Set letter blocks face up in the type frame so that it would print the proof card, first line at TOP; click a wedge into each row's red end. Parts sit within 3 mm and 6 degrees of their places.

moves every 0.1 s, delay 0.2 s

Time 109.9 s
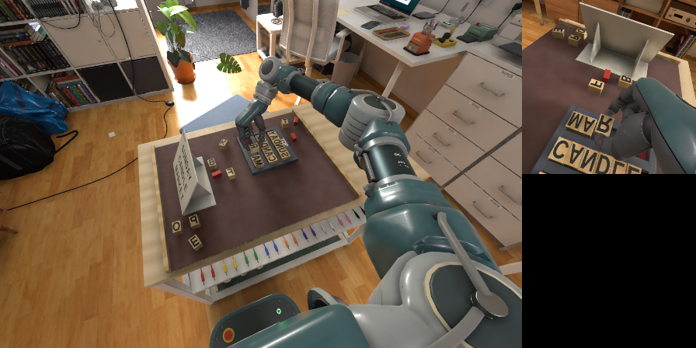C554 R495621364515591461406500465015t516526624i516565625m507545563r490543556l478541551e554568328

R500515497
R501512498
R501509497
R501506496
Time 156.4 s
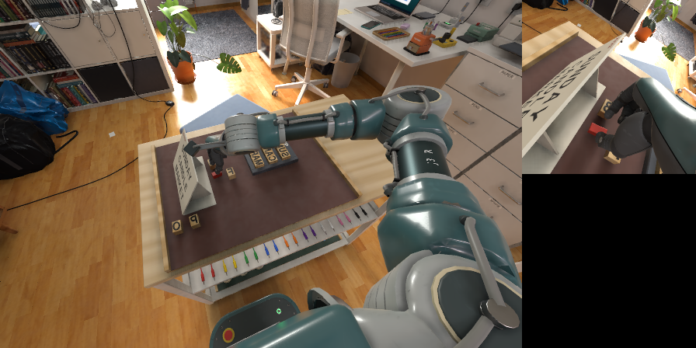C554 R467621343482598490453500588011t515528625i515566626m507544575r490540566l478539559e569562324

hold
R499508499500500499500
R499517499499500499500
R499519498
R500514499t500505500i500497500
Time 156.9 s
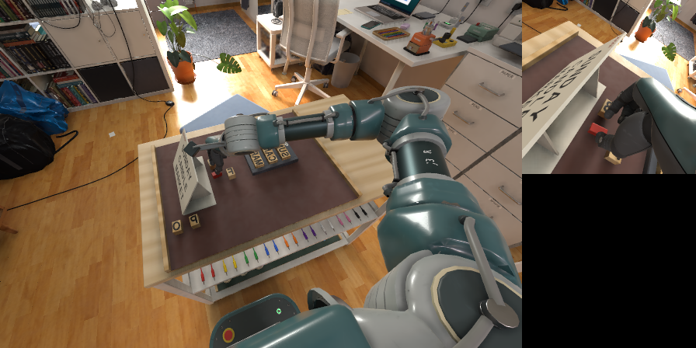C554 R467623344482598490453500588011t515528625i515566626m507544575r490540566l478539559e569562325

R500508499t500504499
R500504499t501509498i501493498m500500498r500500499l500500499
R499501499t500501500i500498500m499500500r500500501l501500500
Rt500505499i500495499m500500499r499500500
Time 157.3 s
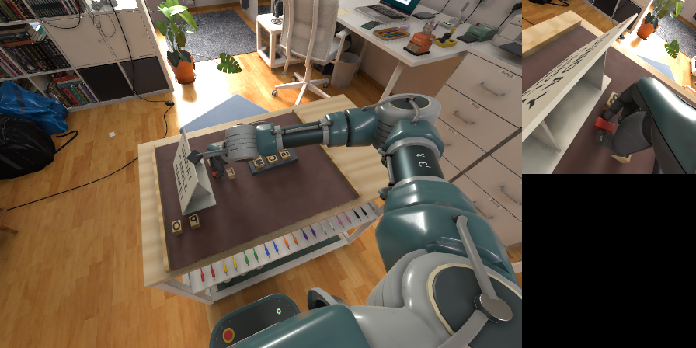C554 R467629343482598489453501588006t515532624i515563626m507544575r490540566l478539559e568566324

R499496499t500509498i501491498m500500497r500500497l500500498
R500491499t501513496i502488496r500500497l500500497
R500483499m500500497r500500497e502488501
R501479500m500500497r500500497l501501498
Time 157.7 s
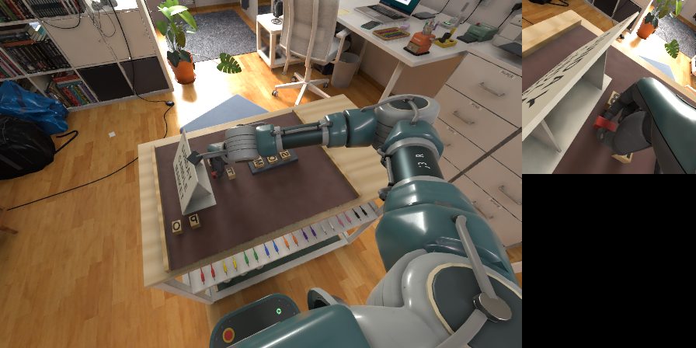C554 R467629343482598489453501588002t515535624i516560625m506544573r490540565l479539559e568566324

R503481505t501510497i501490497m500500497l501501498
R509487512t501509497i501491497m500500497r500500497l501501498
R518491526t501508498i501492498m500500497r500500497l500500498
R524494536t501507498i501493498m500500497l500500498
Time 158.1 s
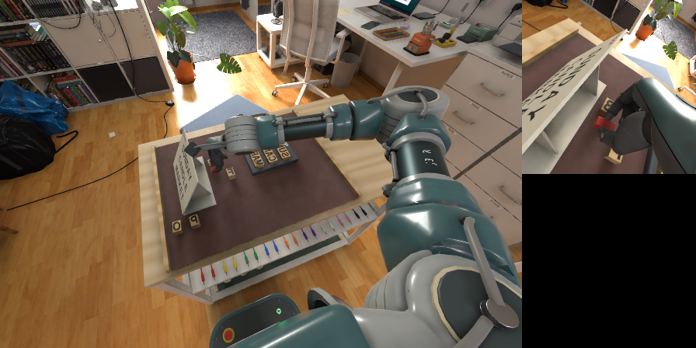C554 R467622344482598489453501588001t515535624i516559625m507544569r490540561l479540555e569561325

R522499533t501506498i501494498m500500497r500501498l500500498
R514502521t501504499i501496499m500501498l500501499
R506502508t501503499i501497499m499500500r499502500l500501500
Ri500497499m500500502r499501501l500500501
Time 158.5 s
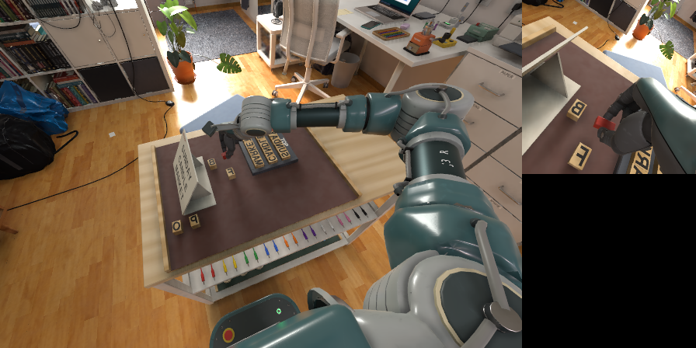C554 R476620357482598489453501588002t515535624i516560625m507544565r490540558l479540553e575559322

R499500499t500502499i500497499m500499503r500500502l500499502
Rt500504499i500496499
R499501499t501507498i501493498m500500501
R499510498t501511497i502489497m500501498r500501498l500501499
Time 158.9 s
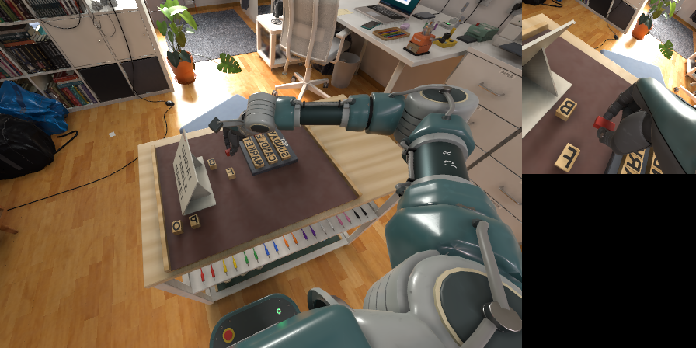C554 R477621359482598489453501588003t515534624i516560625m507544566r490542559l478541553e576559321

R499519498501500500500l501501498e499507500
R500521498t501510497i501490497m500500497e498508500
R500515499t501507498i501493497m500500498r500501498l500501498e499505500
R500509499t501505499i501495498
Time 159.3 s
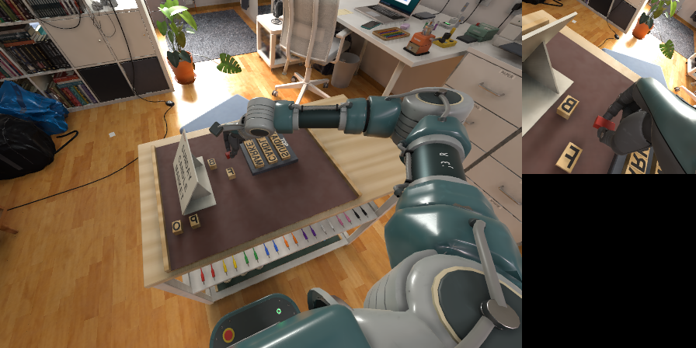C554 R477625359483598489453501588002t515535624i516560625m507544565r490542558l478541553e576561321

R499505499t500503499i500497499r499500500l500501500
R499502499t500501500i500499500m500500501r500500501l501499501
R499501499t500500499i499500500
Rt500499500i500501500
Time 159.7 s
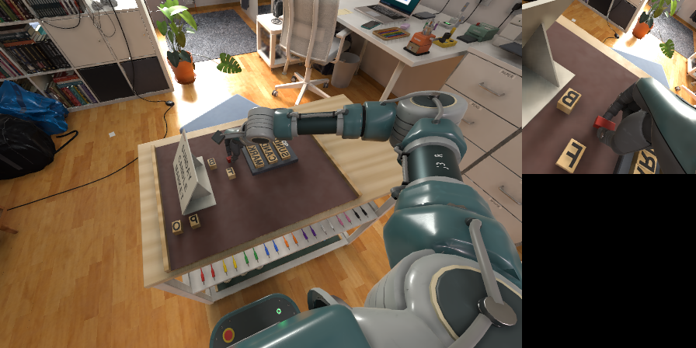C554 R477630359483598490453501588002t515535624i516560625m507544564r490543557l478542551e575562322

R500499499t500498500i500502500
R500495499t500498500i500502500
R500490499t500497500i500503500
R499484499t500497500m500500502r500498502l500499502
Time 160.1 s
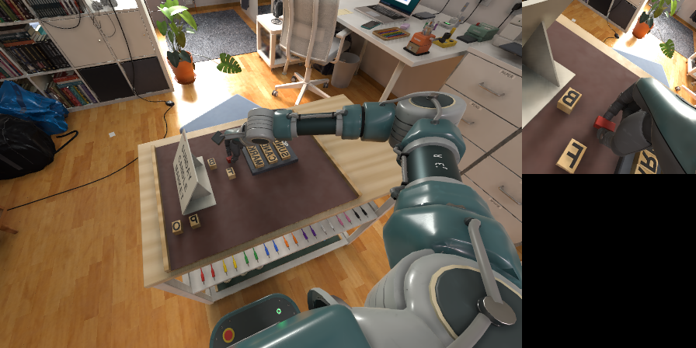C554 R477630359482598490453501588005t515533624i516562625m507544565r490543558l479541552e575563322

R499480499500499500500t500497500i499503500r500498504l500500503
R499484499500494499500t500492500i499507500m500497505r499500504l500499503
R499491499501487498500t500491500i500508500m500498505r500500504
R499497499502476497500i500507500l500500502
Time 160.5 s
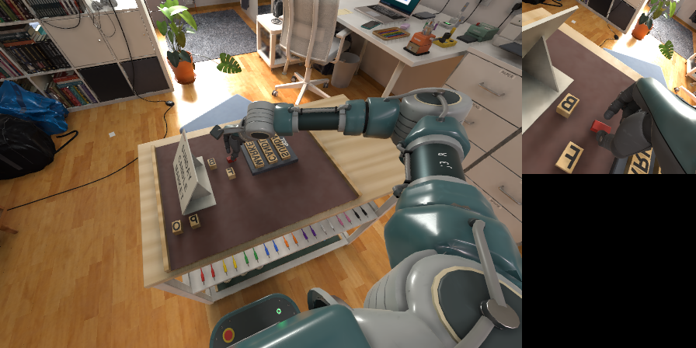C554 R477623359483598490452501588010t515529624i515565625m507544566r490541560l479540555e576559321

R499497499503467497500m500500502r500500502l500500502
R498496499504462497500m499501504r500500502
R498496499505461498500l500500502
R498497499505461498500
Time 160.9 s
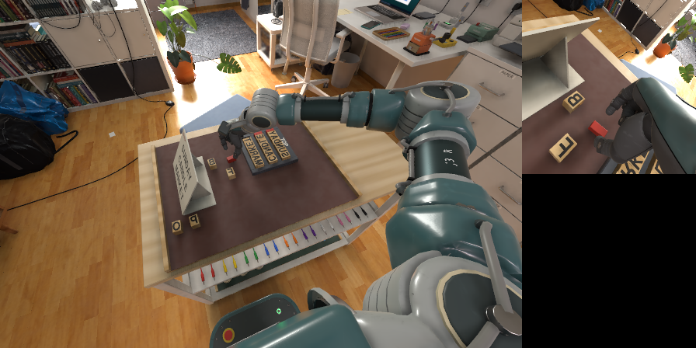C554 R477622359490599487428502569021t515521624i515573625m507542571r490541564l478540557e576557322

R498499498505461499500m500501501r500499501e486506506
R498500497505461499500
R499500497506461500500l501499501
R499501497505461501500
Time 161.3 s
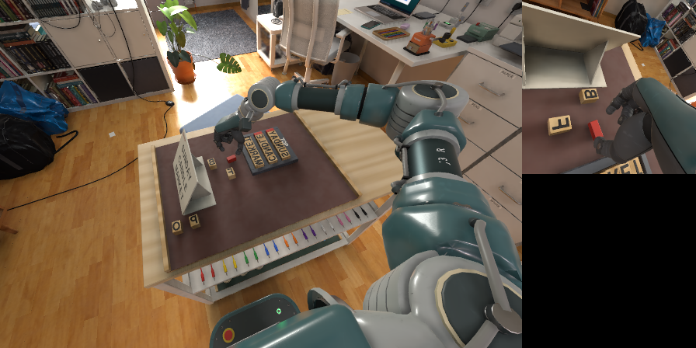C554 R477621359499600491401501515022t515521624i515574625m506543574r490541565l478540559e570559324

R499501497505463501500
R499501498504472501500
R500501498503482501500
R501500499501491500500
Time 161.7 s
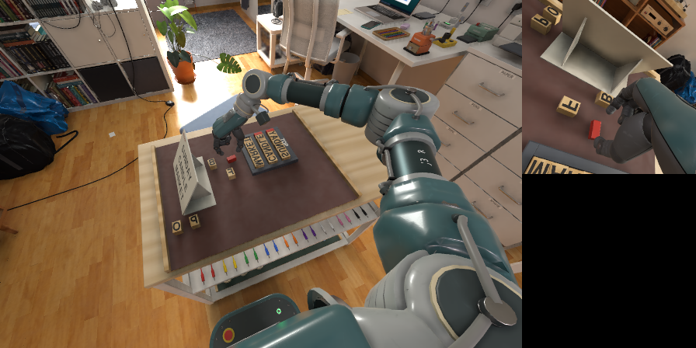C554 R477622358501600497405500468023t515521624i515574625m506543574r490540566l479539560e564563326

hold
hold
hold
R499509499501499500500
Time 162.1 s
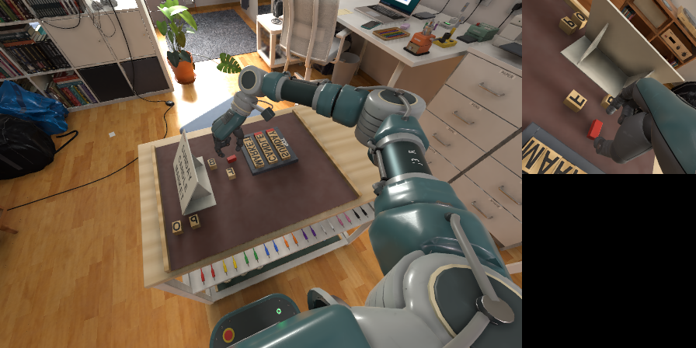C554 R477622358501600499412500453023t515521624i515574625m506543574r490540566l479539560e561564327

R499517500e495505501
R499519499
R499513499t500502500i500498500
R499509498t500504500i500495500
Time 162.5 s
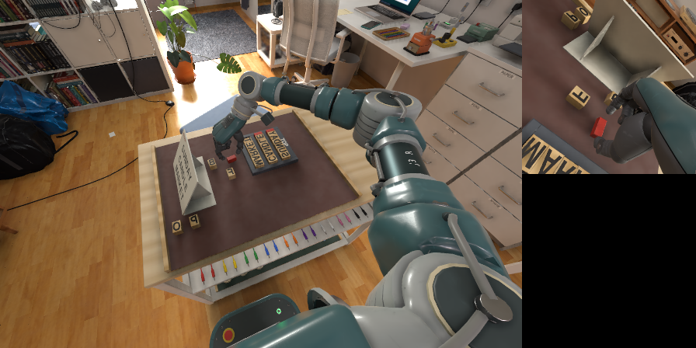C554 R477627359501600499412500452023t515521624i515574625m506543574r490540566l479539560e560565327

R500504499
R500501499t500503500i500495500
Rt500503500i500495500
R499496499
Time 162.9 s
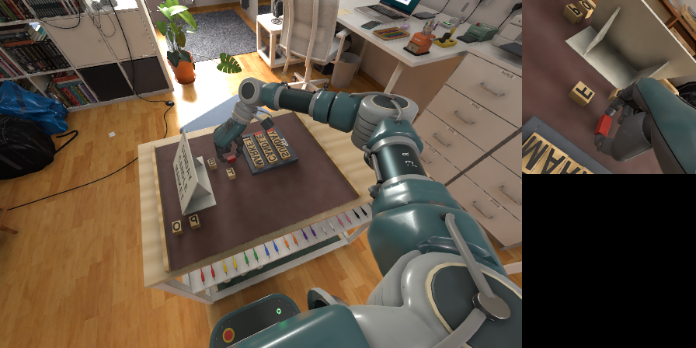C554 R477630359501600500412500452017t515525624i515569625m506543574r490540566l479539560e560567327

R499491499t500499501i500499500
R500483499t500504499i500494498m500500499r500500499l500500499
R501479500t501510498i501489497m500500497r500500497l500500497
R502481504t502515496i502487496
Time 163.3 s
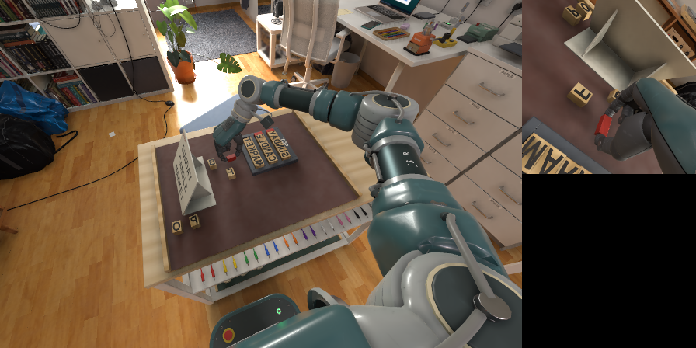C554 R477627359501600500412500452016t515524625i515567625m506544574r490540566l479539559e560566327

R505487511500502500500i502488497m500500497r500500497l501500497
R512490524500504500500i502487497m500500497r500500497l501501497
R518491535500506500500t501514497m500500497
R520495541500508500500m500500497r500500497l500500498e491495503
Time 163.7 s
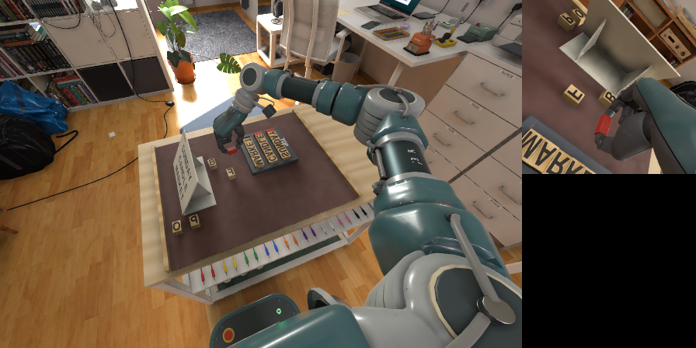C554 R478621362500600500412500453014t516526624i516566625m506544571r490540562l479539556e561564327

R519501539500508499500m500500497r500500497l500500498
R515503529501506499500
R509503518m500500497r500501498l500501498
R504502507501501500500
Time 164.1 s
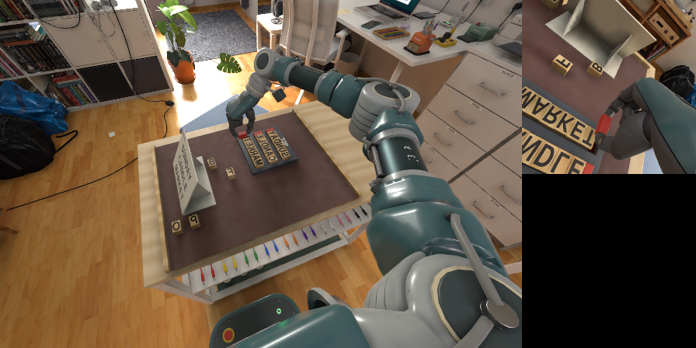C555 R487620378501600499407500463013t516526624i515566625m506544567r491540559l479540553e558562328

Rm500500497r499501499
hold
R500499499m500501498r499501499l500501499
hold
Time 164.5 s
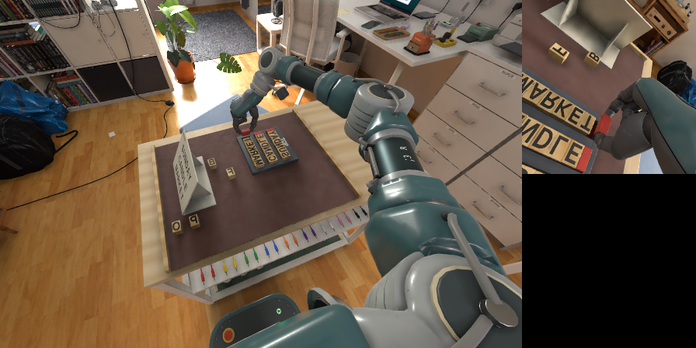C555 R488621382501600500407500464013t516527624i515566625m506544564r490541557l479541552e556563328

R499499499
Rr500502499
hold
R499498498
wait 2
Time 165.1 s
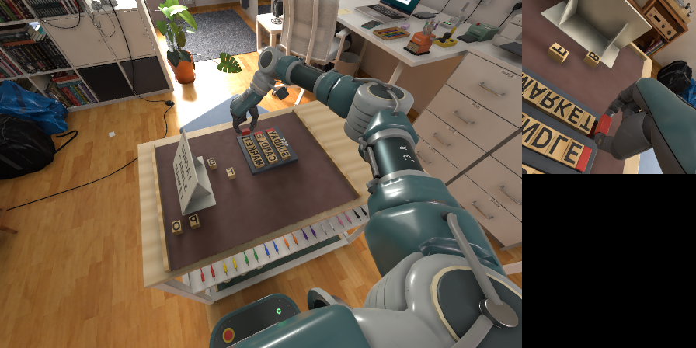C555 R488621382501600500407501464014t516527624i515566625m506545563r490543556l478542551e555563328

hold
R500507498500501500500
R500514498
R500516498
R499511499
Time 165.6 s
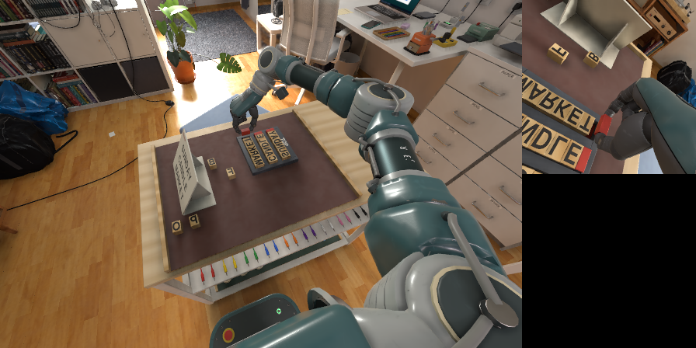C554 R488622381501600500406501465014t516527624i515566625m506545563r490543556l478542551e556564328

R499508498
R499506499t500510497i501490497
R500503499t500503499i500496499
R500501499t500499500i500501500
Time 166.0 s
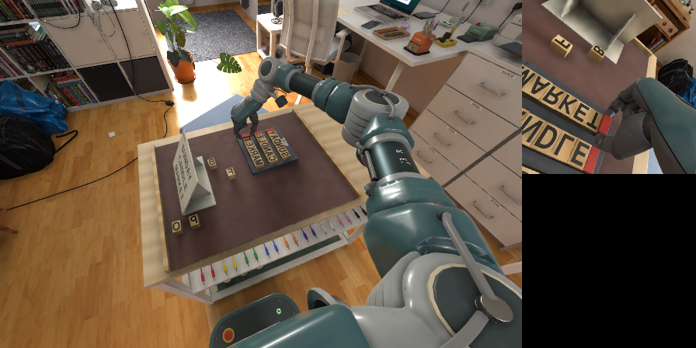C555 R488627381501600500406500465014t515527624i515566625m506545563r490543556l478542551e555566328

R499500498t500499500i500502500
R498498498t500499500i500502500
R499493498t500498500i500503500
R499487498t500497500i500503500
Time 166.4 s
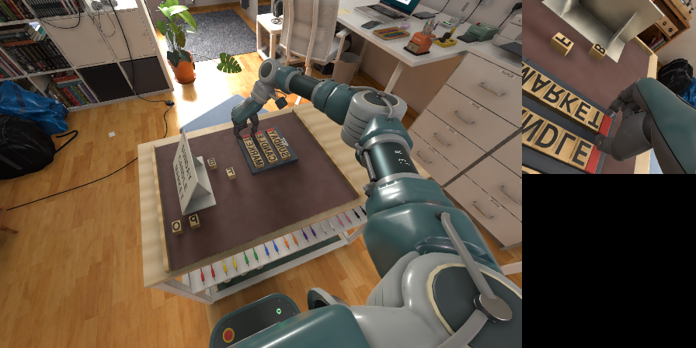C554 R488628382501600500406500465017t515524624i515567625m506545563r490543556l478542551e555566328

R496486497t500498500i500503500m500500501r500499501l500500501
R491490495m500499506r500498503l500499503
R486496494499500500500r500499503
R485501495m500500506r500499506l501498506e489498502
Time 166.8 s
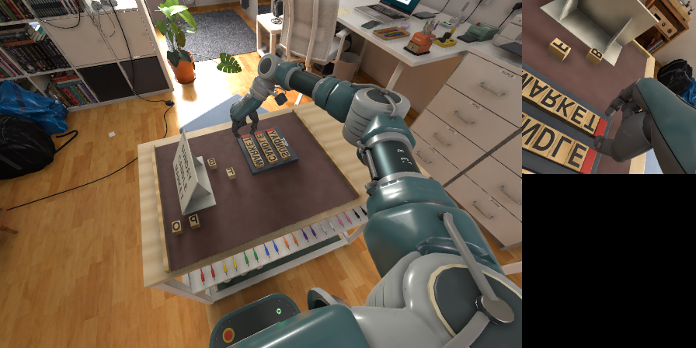C554 R488624381501600500406500465021t515522624i515571625m506545563r490543556l478542551e555565328

R490502496m500500506l500500504e492500501
Rm500500505r500499503l500500503e497500500
Rm500500502r500500502l500500502
Rm500500502r500500502
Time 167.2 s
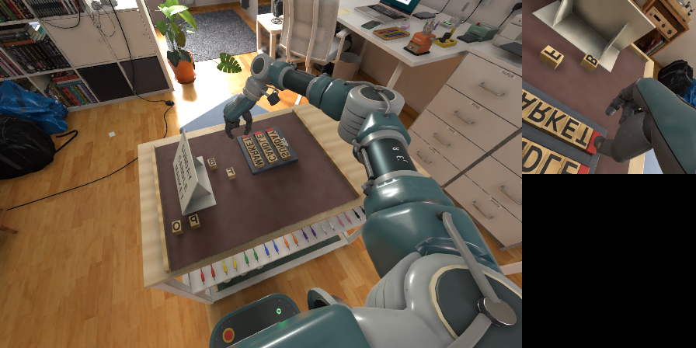C555 R483624380501600499406500465021t515522624i515572625m506544570r490541562l478540557e553564329

R499500499r500500502
R500504498r500500502l501500501
R500509498
R500513498r500499501
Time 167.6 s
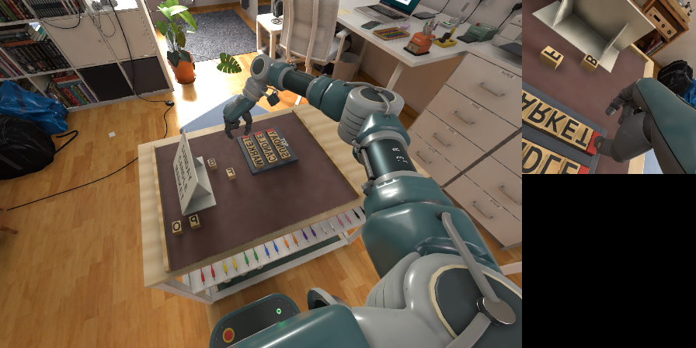C554 R483624380501600499406500465021t515522624i515572625m506543574r490541565l478540559e553565329

R500516498l500499501
R500518498500499499500
R500519499
R500519499t499501501
